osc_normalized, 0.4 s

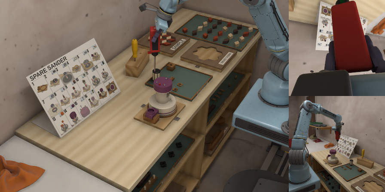R 579 219 1193, 35 25 -90, -58 82 0, 41. Base. Camera -187 1470 1948, 44 -67 -60, -84 -54 -1

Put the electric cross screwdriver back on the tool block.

[0.399, -0.441, -0.092, -0.005, 0.003, -0.142, 0.12, 0.000, 0.000, 0.000]
